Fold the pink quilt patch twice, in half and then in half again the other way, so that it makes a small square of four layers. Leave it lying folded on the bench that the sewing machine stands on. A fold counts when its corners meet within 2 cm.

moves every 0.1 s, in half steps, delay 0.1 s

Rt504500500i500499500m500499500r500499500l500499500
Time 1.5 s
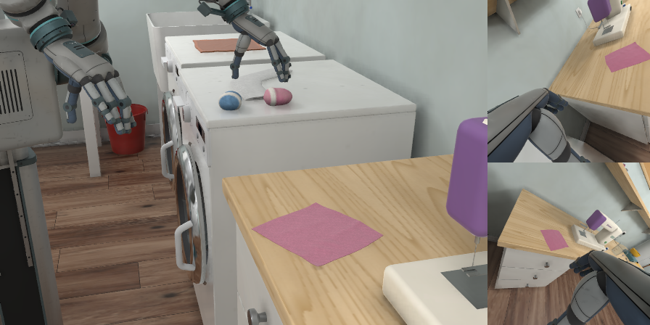C522 R441564462500600501593500462093t515490622i521603619m504605623r487605619l472601598e335492455 L509567548500600500407500538093t515510622i521397619m504395623r487394619l472398598e428498504

Rt507514500i500491503m500489501r499501499l499493504
Rt504514503i500492503m500487502r499489503l496493504
Rt502515503m499488502r497487503l496492504
Rt500513502i500493502m499487500r496486503l497489504
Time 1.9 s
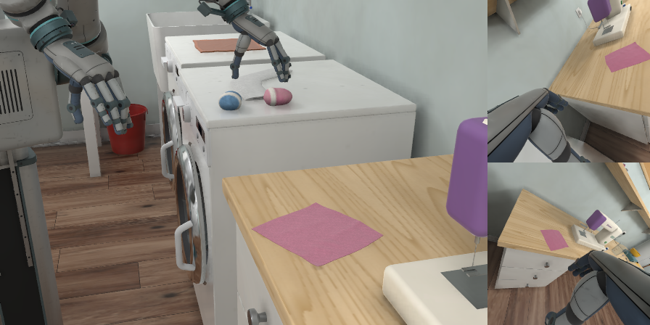C522 R441564462500600501593500462078t520502624i521596621m504594624r486600621l469595602e335492455 L509567548500600500407500538093t515510622i521397619m504395623r487394619l472398598e428498504

Rt500507500m500487499r498486502l498488504
Rt500503500m501487499r500486501l498488503
Rt500501500m501487498r501487500l499488502
Rt500502500m501487497r501487500l501489502
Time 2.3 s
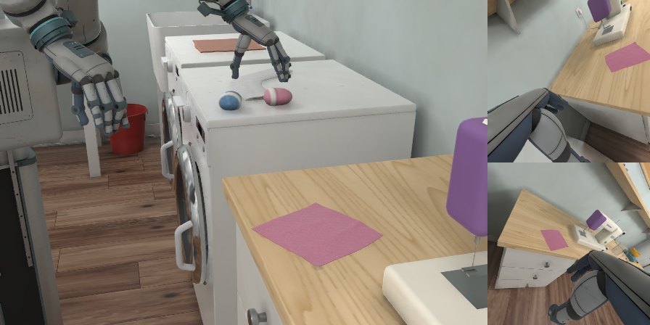C522 R441564462500600501593500462059t520510625i521590623m504579624r484582623l466581606e335492455 L509567548500600500407500538093t515510622i521397619m504395623r487394619l472398598e428498504

Rt500503500m500487497r502487499l503489501
Rt501505499m500488496r502487498l504490500
Rt501507498m500488495r502487497l504490500
Rt501509498m501488495r502487497l504490499
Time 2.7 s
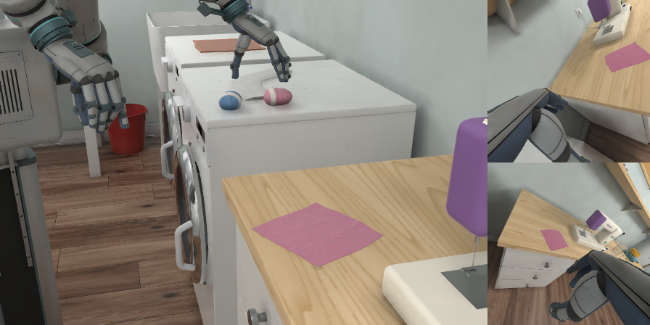C522 R441564462500600501593500462047t521515624i521590623m504563620r486566622l469568608e335492455 L509567548500600500407500538093t515510622i521397619m504395623r487394619l472398598e428498504

Rm501489494r502488496l504490498 Lt504500500i500501500m500501500r500501500l500501500
Rt500504499m500489494r501488495l504490498 Lt507486500i500509503m500511501r499499499l499507504
Rm500490493r501488495l504490497 Lt504486503i500508503m500513502r499511503l496507504
Rm500490493r501489494l504491497 Lt502485503m499512502r497513503l496508504
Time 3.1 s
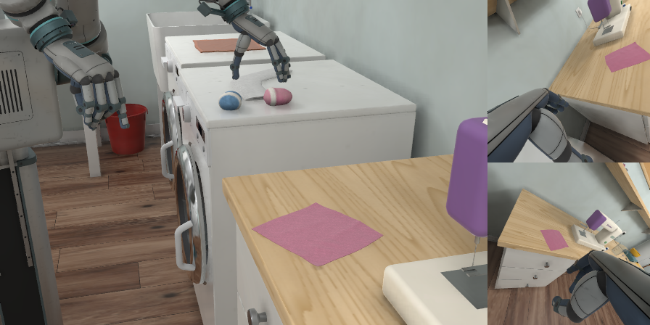C522 R441564462500600501593500462032t521523623i521590623m505549612r488551617l474555606e335492455 L509567548500600500407500538087t520503623i521401621m504401624r487395619l471402600e428498504

Rm501491492r502489493l504491496 Lt500487502i500507502m499513500r496514503l497511504
Rm500491492r502489493l504491496 Lt500493500m500513499r498514502l498512504
Rm500492491r502490492l504491495 Lt500497500m501513499r500514501l498512503
Rm500492491r501490492l504492495 Lt500498500m501513498r501513500l499512502
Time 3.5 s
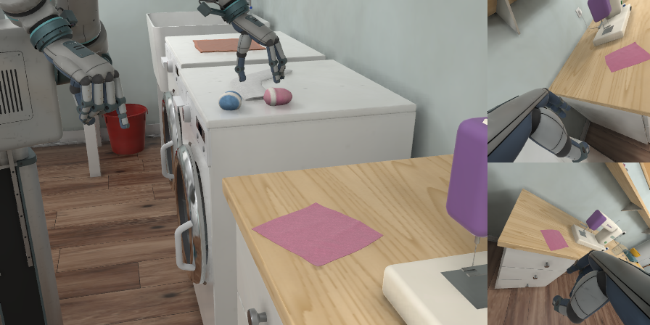C522 R441564462500600501593500462025t521523622i521590623m505537603r490537609l478543601e335492455 L509567548500600500407500538061t520489625i521409623m503417624r484413623l467415606e428498504

Rm500493491r501493493l503494496 Lt500497500m501513497r501513500l501511502
Rm500494491r500495494l503496496 Lm500513497r502513499l503511501
Rm500497493r500498496 Lt500495499m500512496r502513498l504510500
Rm500499495r500499496l503498497 Lt501493498m500512495r502513498l504510500
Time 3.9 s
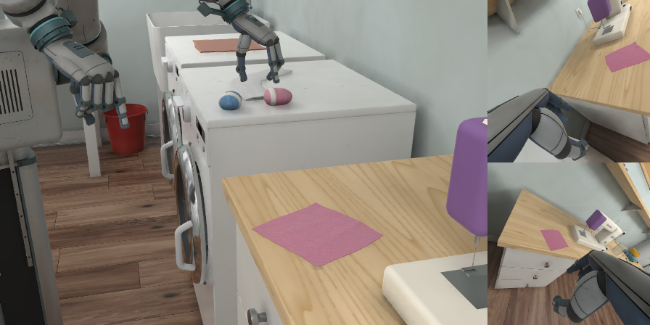C522 R441564462500600501593500462021t521523622i521590623m505529592r491528600l480536596e335492455 L509567548500600500407500538050t520487625i521410623m504433621r486430623l468429608e428498504

Rm500500496r500499496l503498497 Lt501491498m501512495r502513497l504510499
Rm500500496r500498496l503498497 Lm501511494r502512496l504510498
Rm500500496r500498496l503498497 Lm500511494r501512495l504510498e495494506
Rm500500496r500499496l503499497 Lm500510493r501512495l504510497e489484519
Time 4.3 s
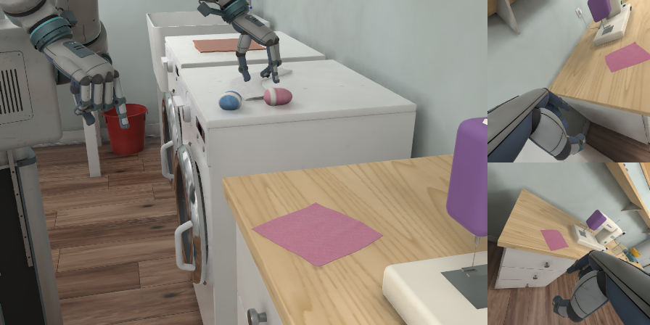C522 R441564462500600501593500462021t521523622i521590623m505528586r491526596l480534593e335492455 L509567548500600500407500538034t521478623i521410623m505448614r488445619l473442606e428498504

Rm500500496r500499496l503499497 Lm500510493r501511494l503510497e483478527
R503502500r500499496l503499497 L500502493m501509492r502511494l503509496e485482521
R510506497502502497500r500499496l503499497 L504506478500504500500m500509492r502511493l504509496e490496503
R519512494507504493500r500499496l503499497 L509514453502508501500m500508491r502510492l504509495e493508485
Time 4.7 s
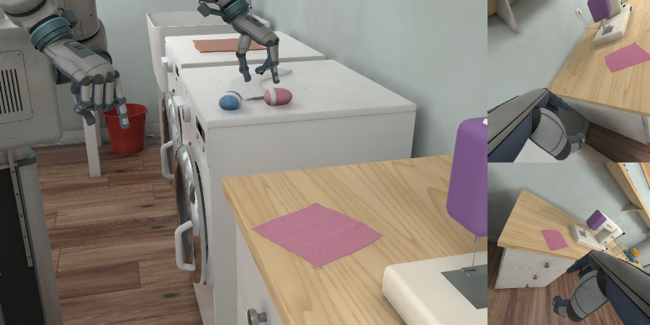C522 R441565462500600501593500462021t521523622i521590623m505528582r491525591l481532590e336492455 L509568547500600499408500538027t522477623i521410623m505460605r489459612l477454602e425494509

R533520492510508490500r500500496l503499497 L516522423502514501500m500508491r502509492l504508494e494518471
R543526489512510487500r500500496l503499496 L519528398500518500500m500507491r501507494e492526463
R551532487514512483500r500500496 L522532388500518500500m500505492r500505494l503504496e490516476
R557536486517514480500r500500496l503499496 L522532383502518501500m500503493l503504496e492496501
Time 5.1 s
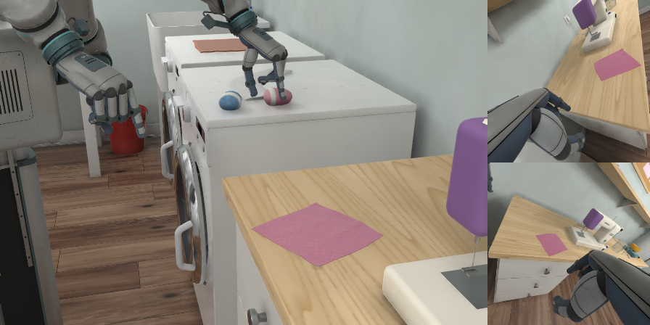C522 R449569461509599509590496456021t521523622i521590623m505528582r492524586l481531587e340494453 L513573529499600500412499548022t521477623i521410623m505470594r491470603l480463596e423498503

R558534485518514478500r500500496l503499496 L522532383500520500500m500501495r500502497l503503496e499498502
R558534488518514478500r500500496l502499496 L522532383500520500500m500501495r500501496e510504500
R559536486517514480500r500500496l502499496 L522534380502520501500m500500496l503502497e520500507
R561536484517514480500r500500496l502499496 L523532379500520500500m500500496r500501497l503502497e529504501
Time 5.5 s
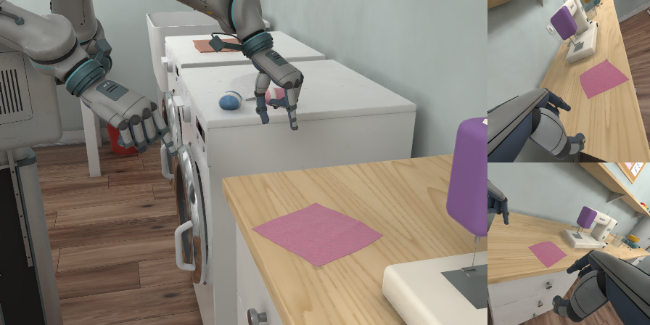C522 R462577458525595520583490446021t521523622i521590623m505528582r492524580l481529583e350498453 L517580503498600502420497561021t521477623i521410623m505472587r491473598l480467593e423498502

R559536486518514478500r500501496l503499496 L524532382498520499500m500500496r500501496l503502497e532522483
R557536486517514480500r500501497l503499496 L522534383500520500500m500500496r500501496e538524485
R557536486518514481500r499501497l503500496 L522534383500520500500r500501496l503501497e542528486
R559536486517514480500r499501497 L523534389500518500500r500501496e540538475
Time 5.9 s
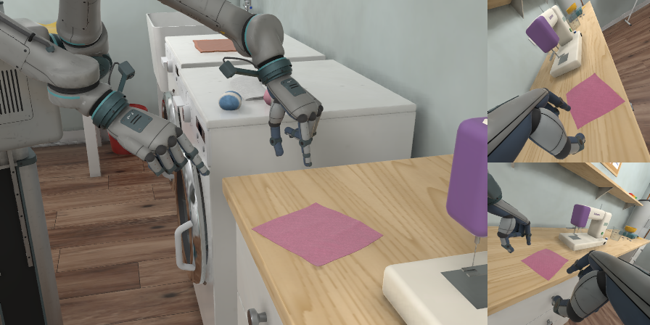C522 R476585456540587529576487436021t521523622i521590623m505528582r492525575l482528579e362503456 L522588476498600503431496572021t521477623i521410623m505472582r491474593l481469590e430502500

R561536484518516478500l502500496 L521540402500514500500r500501496l502500497
R558534485518516478500l502500496 L517546418498508499500r500501496l502500497
R550530489516512482500l502500496 L514548436498504499500r500501496l503501497
R540524492513510485500l502500496 L511542451r500501496l503501496
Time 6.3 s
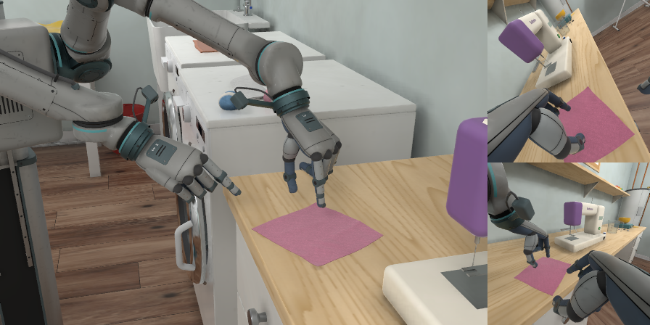C522 R489593453555576535567486427021t521523622i521590623m505528582r492526572l482528575e368521442 L526597456497600503437496578021t521477623i521410623m505472582r492475589l481470587e438511494

R527518493508508489500l502500496 L507532466r500500496l503501496
R516512494505506494500l502500496 L504520481r500500496
R507504497l502500496 L502508494r500500496l503501496
Rl502500496 Lr500500496l503501496
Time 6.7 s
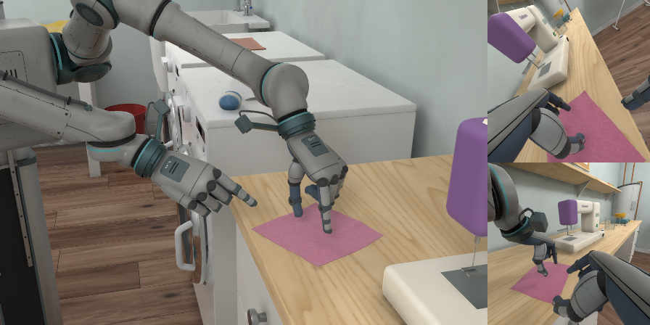C522 R495596452561570536562486423021t521523622i521590623m505528582r492526571l482528572e372532439 L528603449498600503438496578021t521477623i521410623m505472582r492476584l482471583e441518490

Lr500500496
Rl502501496 L500500500r500500496l502500497
L498504499r500499496l502500497
Rl502501496 L492510497l502500497
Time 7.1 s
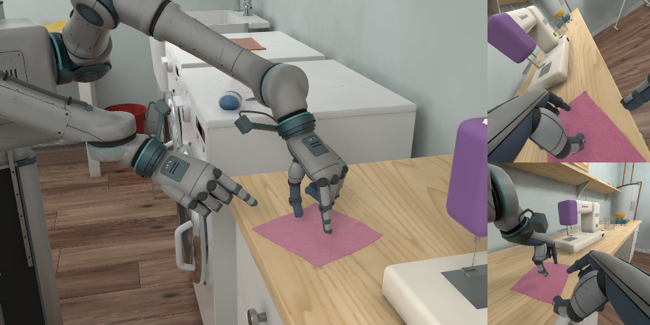C522 R495596452561570536562486422021t521523622i521590623m505528582r492526570l481528570e372533439 L528603449498600502438497578021t521477623i521410623m505472582r492476579l482472579e441518490

Rl502500496 L488520496500498500500r499499496l502500496
Rl502501496 L490528497r499499496
L496528499r499499496l502500496
L500520500l502500496
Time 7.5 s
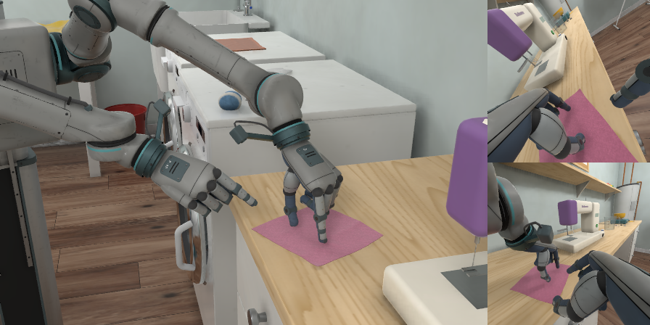C522 R495596452561570536562486422021t521523622i521590623m505528582r492526573l482529565e372533439 L526608449498600502437497577021t521477623i521410623m505472582r492475574l482472575e440519489

L500512500
Rl501500500 Ll502499496
hold
Ll502499496
Ll502500496
L500506503l502500496
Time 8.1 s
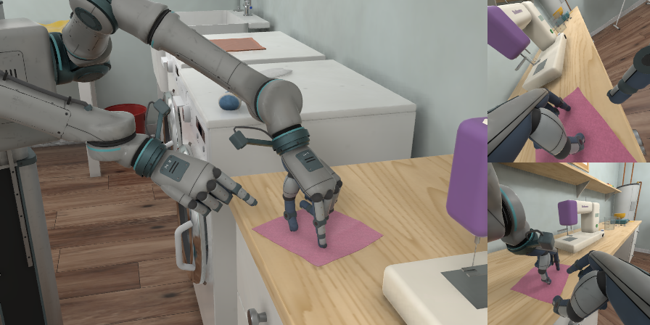C522 R495596452561570536562486422021t521523622i521590623m505528582r492526573l483529564e372533439 L526609449498600502437497578021t521477622i521410623m505472582r492474571l481472570e441520489

L499506509l502500496
L494506518l502499496e503486510
L489506532l502499496
L488506543l502499497
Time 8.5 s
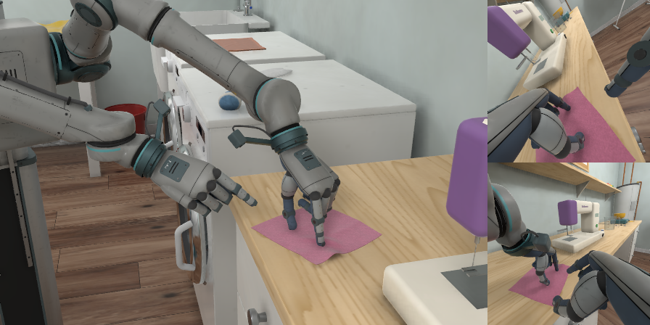C522 R495596452561570536562486422021t521523622i521590623m505528582r492526573l483529564e372533439 L525609451498600502437497577020t522475622i521409622m505472582r492474572l481472566e441519490

L486506547
L485506548
L485506551
L487506549
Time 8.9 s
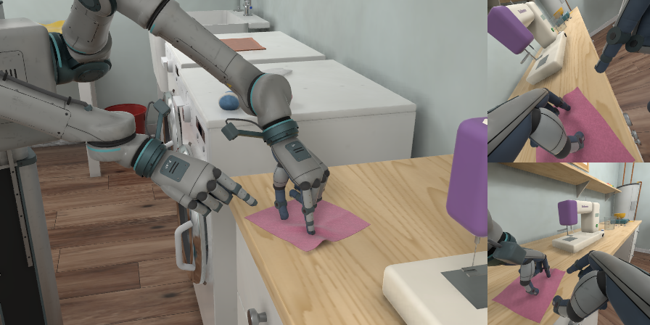C522 R495596452561570536562486422021t521523622i521590623m505528582r492526573l483529564e372533439 L522609461498600502437498578019t522475622i521409622m505472582r492474573l483471564e440513494

L488506548
L488506541
L491506530
L496506519
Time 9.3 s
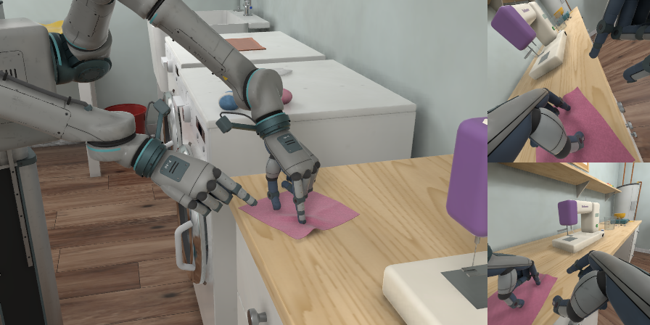C522 R495596452561570536562486422021t521523622i521590623m505528582r492526573l483529564e372533439 L519609470498600502437498578019t522474622i521409622m505472582r492474573l483471564e440509498

hold
L499506504
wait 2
Lt499500500i500504500
L500506503t499485499i500513501
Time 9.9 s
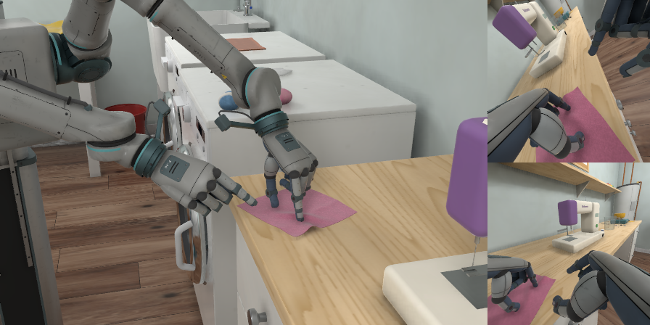C522 R495596452561570536562486422021t521523622i521590623m505528582r492526573l483529564e372533439 L519609471498600502437497578019t522475622i521409622m505472582r492474573l483471564e440508498

Li502510501
Li502506501
Lt500495500i501506501
hold
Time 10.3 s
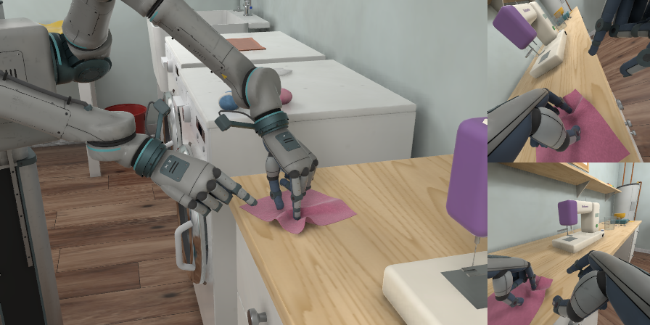C522 R495596452561570536562486422021t521523622i521590623m505528582r492526573l483529564e372533439 L519609471498600502437498577002t521461621i522417623m505472582r492474573l483471564e440508499

Lt500500501i500510500
Lt500501501i500512500
hold
Li499509500
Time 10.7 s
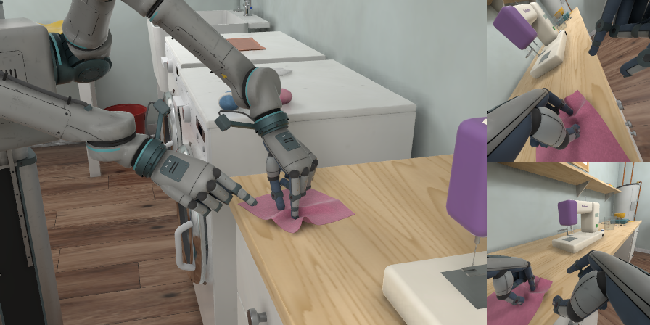C522 R495596452561570536562486422021t521523622i521590623m505528582r492526573l483529564e372533439 L519609471499600501437498577000t521460622i523424624m505472582r492474573l483471564e440508499

Li499511499
Li499511498
Li499511498
Li499509498
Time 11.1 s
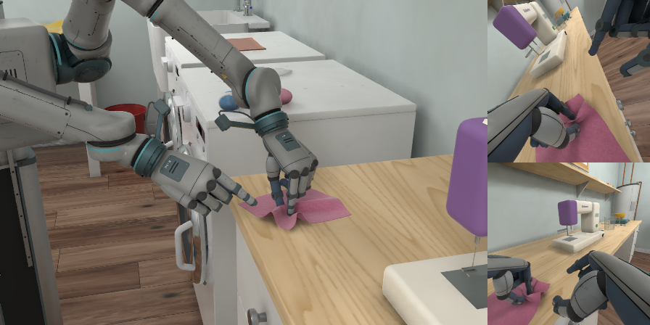C522 R495596452561570536562486422021t521523622i521590623m505528582r492526573l483529564e372533439 L519609471498600502437498577000t521459622i522436623m505472582r492474573l483471564e440508499

hold
Li500504499
hold
Lt500509501i500494502
Lt501516501i499495501
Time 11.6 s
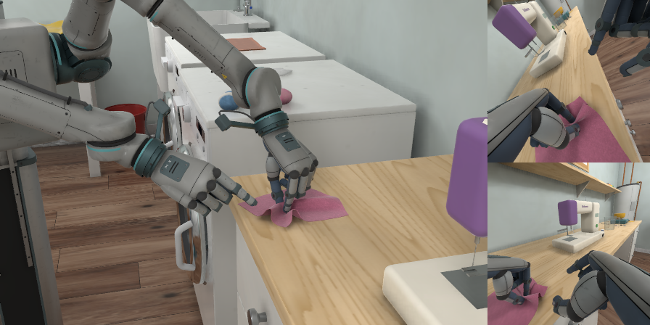C522 R495596452561570536562486422021t521523622i521590623m505528582r492526573l483529564e372533439 L519609471498600502437497578000t521459622i521444621m505472582r492474573l483471564e440508498

Lt501517501i499488502
Lt500515501i499489502
Li500488502
Lt500504500i500489501
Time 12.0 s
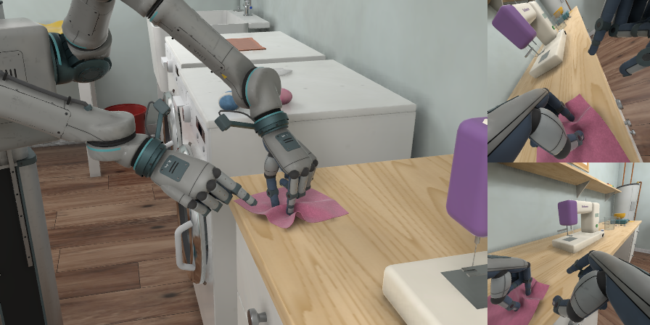C522 R494595452561570536562486422021t521523622i521590623m505528582r492526573l483529564e372533439 L519609471498600502437497578007t522475622i520435623m505472582r492474573l483471564e440508498

Li500490501
Li500490500
Li501490500
Li501490500
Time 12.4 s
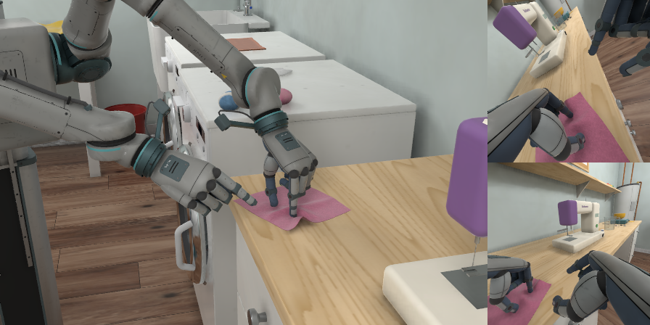C522 R494595452561570536562486422021t521523622i521590623m505528582r492526573l483529564e372533439 L519609471498600502437498578013t522477622i520427624m505472582r492474573l483471564e440508499

Li501490500
Li500490499
Li500490499
Li500491499
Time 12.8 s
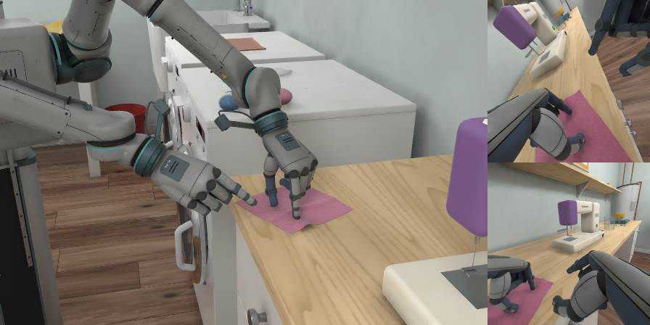C522 R494596452561570536562486422021t521523622i521590623m505528582r492526573l483529564e372533439 L519609471498600502437498578018t522477622i521418624m505472582r492474573l483471564e440508499

hold
hold
hold
L496494499
L490482497e484488506
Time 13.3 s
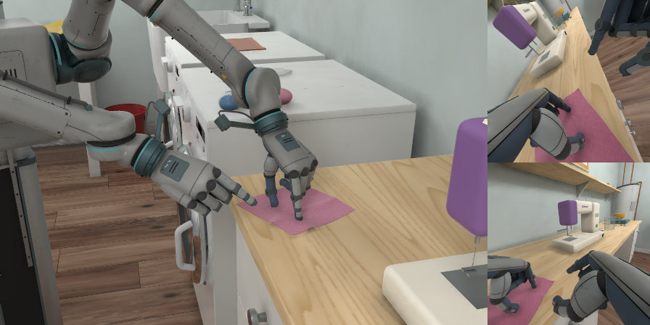C522 R495596452561570536562486422021t521523622i521590623m505528582r492526573l483529564e372533439 L519609471498600502437498578019t522476622i520413623m505472582r492474573l483471564e440508499

L482476494
L476476492
L484486496498500499500
hold
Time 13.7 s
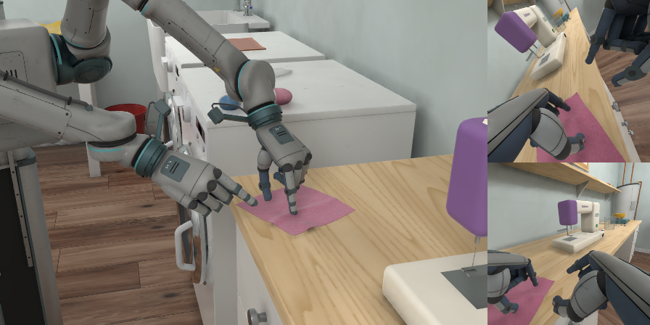C522 R495596452561570536562486422021t521523622i521590623m505528582r492526573l483529564e372533439 L515605470498600502437497578021t522477622i521410623m505472582r492474573l483471564e435505499

L500502500
hold
hold
L500504497
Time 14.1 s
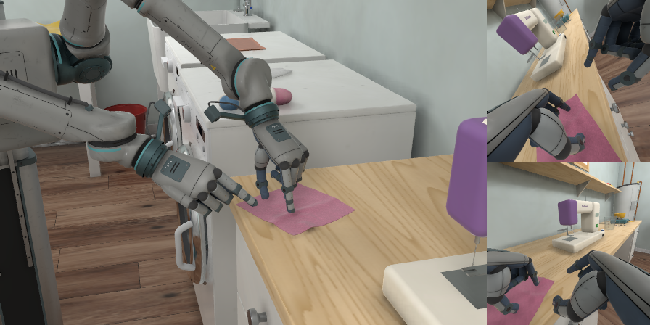C522 R495596452561570536562486422021t521523622i521590623m505528582r492526573l483529564e372533439 L514605470499600502437498578021t522477622i521410623m505472582r492474573l483471564e434504499

L499512494
L500522497
L498526499
L498518499
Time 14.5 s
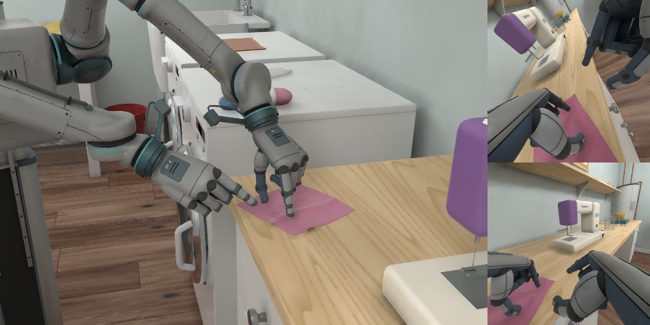C522 R495596452561570536562486422021t521523622i521590623m505528582r492526573l483529564e372533439 L514607469499600502437498578021t522477622i521410623m505472582r492474573l483471564e435505499

L500510500
L500506500
hold
Lt500499500
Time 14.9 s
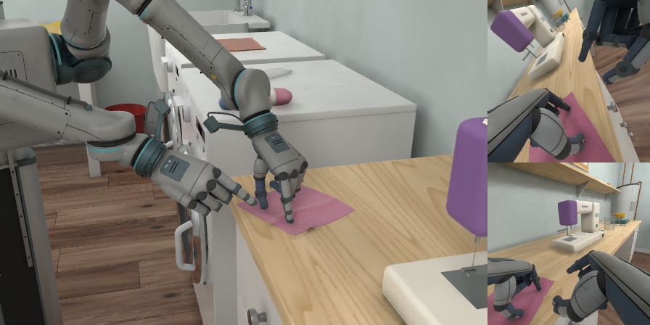C522 R494595452561570536562486422021t521523622i521590623m505528582r492526573l483529564e372533439 L514609469499600501437498578021t522477622i521410623m505472582r492474573l483471564e436506498

Lt501499500
Lt503510500i501502500
Lt506511500i501513501
Lt506506500i502510501
Lt503487500i502506501
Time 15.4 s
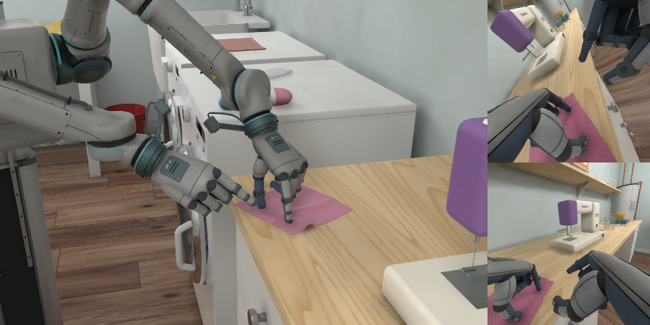C522 R495596452561570536562486422021t521523622i521590623m505528582r492526573l483529564e372533439 L514609469499600501437498578025t525484622i522415623m505472582r492474573l483471564e436506498

Lt496481501i501506501
Lt492479499i500507500
Lt488475495i500510500
Lt489473491i499510500
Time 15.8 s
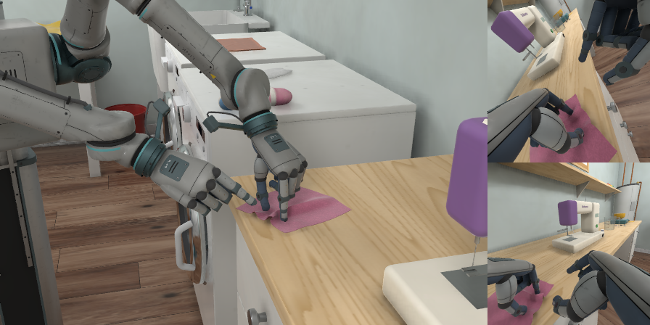C522 R494595452561570536562486422021t521523622i521590623m505528582r492526573l483529564e372533439 L514609469499600501437498578004t522466622i523422624m505472582r492474573l483471564e436506498

Lt498486496i500507500
Lt503501502i499509500
Lt504508504i499511499
L500506503t503508503i499511498
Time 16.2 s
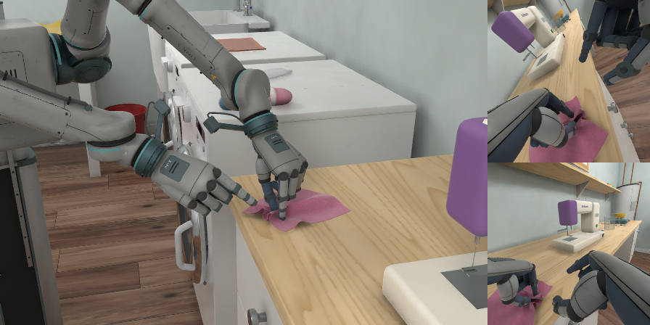C522 R495596452561570536562486422021t521523622i521590623m505528582r492526573l483529564e372533439 L514609469499600501437499578000t519454620i522431624m505471582r492474573l483471564e436506498

Li499511498
Li499510498
Li500506499
Li500505499
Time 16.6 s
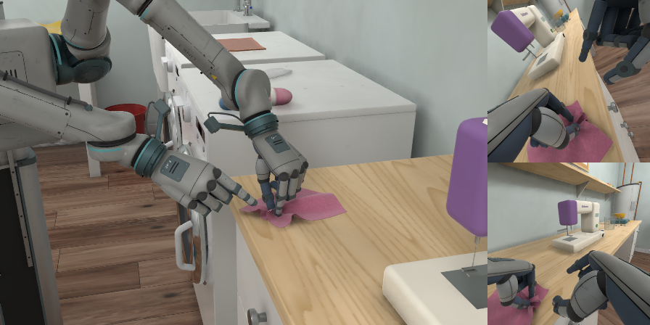C522 R495596452561570536562486422021t521523622i521590623m505528582r492526573l483529564e372533439 L514609469499600501437498578000t521458621i521443622m505472581r492474573l483471564e437506498

hold
hold
R505502504 L499504502499500504500
R511506508 L500502503495498506500
R517510514500500503500 L502500504490498510500
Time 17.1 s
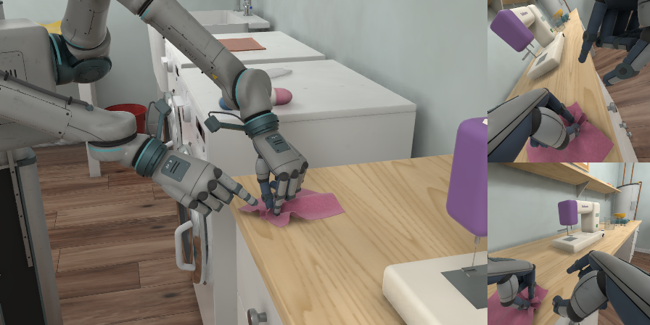C522 R495596453561570536562486422021t521523622i521590623m505528582r492526573l483529564e372533439 L514609469497600500437498577000t521459621i521444621m505472581r492474573l483471564e437506498

R520512520501500506500 L503496502487500515500
R524514522503498507500 L505494504483500520500
R525514523503498507500 L505492504480500520500
R524514522501500506500 L503492502482500519500
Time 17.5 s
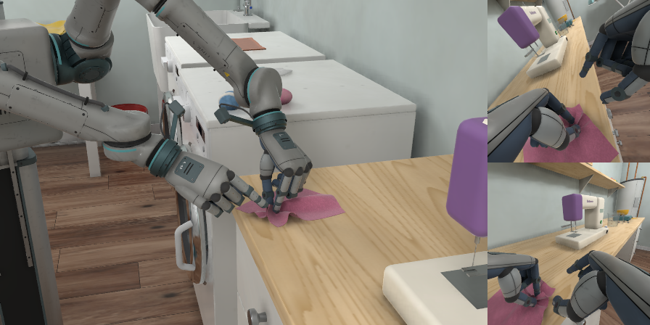C522 R500599457558572538563490423021t521523622i521590623m505528582r492526573l483529564e377533444 L514608470485598490437499577000t521461622i521446621m505472581r492474573l483471564e443506503

R522512521501500506500e524510525 L502492501484500516500
R516510516e515514513 L502494501488500513500
R510508510500500503500e508514506 L500496500493500510500
Re503508502 L500498500496500505500
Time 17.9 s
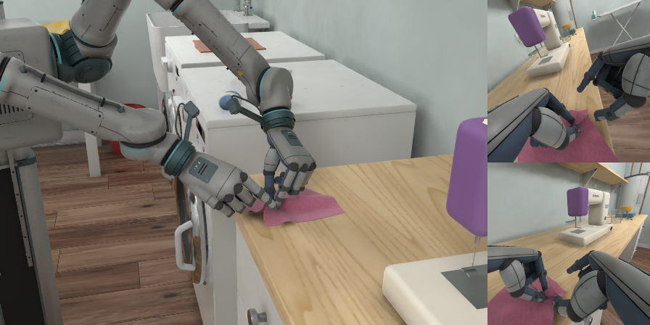C522 R504602461555574539563493423021t521523622i521590623m505528582r492526573l483529564e382535449 L515607470474594479437500577000t521461622i521446621m505472581r492474573l483471564e450506508

hold
L500500500
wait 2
R503506502
R507510507e506518499
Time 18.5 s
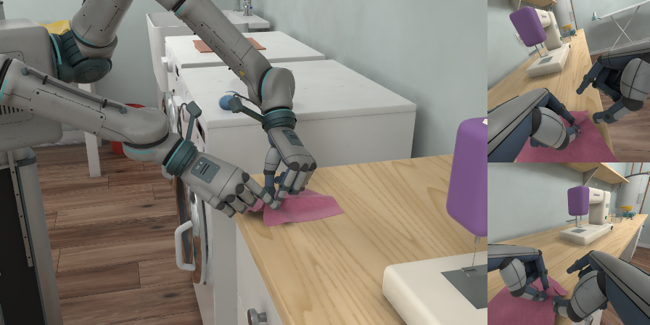C522 R504602461555574539563493423021t521523622i521590623m505528582r492526573l483529564e383536450 L514607470473594478437500577000t521461622i521446621m505472581r492474573l483471564e450506509

R512516511e505530496
R515520511e510536500
R513518512e507534500
R509514509e508522503
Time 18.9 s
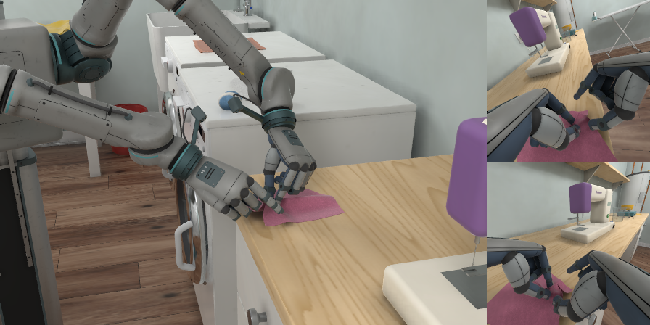C522 R506605463555574539563493423021t521523622i521590623m505528582r492526573l483529564e384542450 L514606470473594478437500577000t521461622i521446621m505472581r492474573l483471564e451506509

R505506504e503510502
Re502504501
hold
R500500500
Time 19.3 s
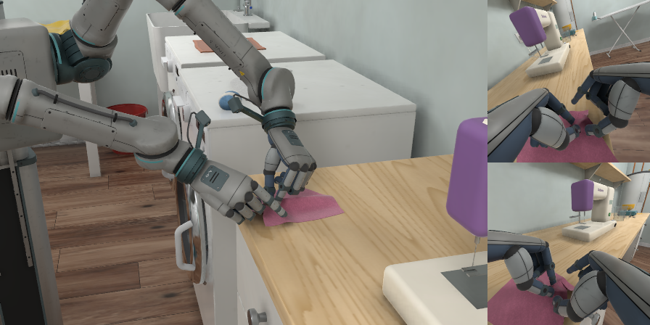C522 R508607464555574539563493423021t521523622i521590623m505528582r492526573l483529564e385545450 L514607470473594478437500577000t521461622i521446621m505472581r492474573l483471564e451506509

Rt500497500
Rt500513500
Rt500518499
hold
hold
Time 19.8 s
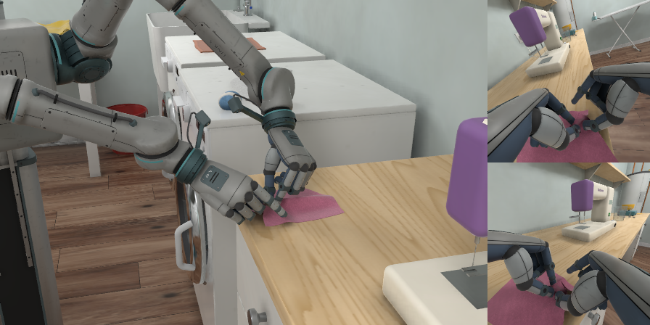C522 R508607464555574539563493423009t521535622i521590623m505528582r492526573l483529564e385545450 L514607470473594478437500577000t521461622i521446621m505472581r492474573l483471564e451506509

Rt500503500
hold
Rt500499501
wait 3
Lt500506500i499495501
hold
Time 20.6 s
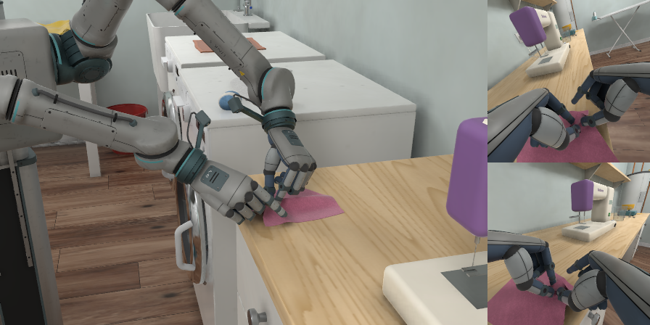C522 R508607464555574539563493423005t521539623i521590623m505528582r492526573l483529564e385545450 L514607470473594478437500577000t521461622i521446621m505472581r492474573l483471564e450506509

Li499491502
Li500491502
Li500491501
Li500491501
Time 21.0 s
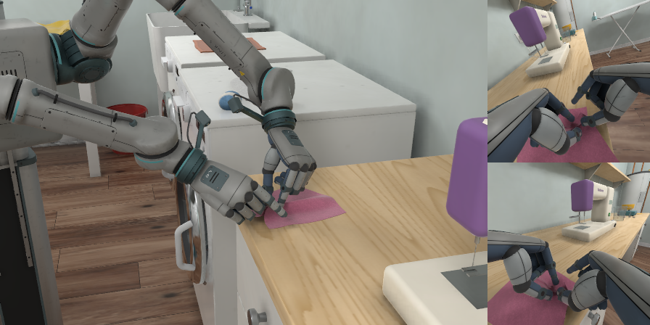C522 R508607464555574539563493423005t521539623i521590623m505528582r492526573l483529564e385545450 L514607470473594478437500577000t521467622i520436623m505472581r492474573l483471564e451506509

Li500491501
Li500491500
Li500491500
Li500491500
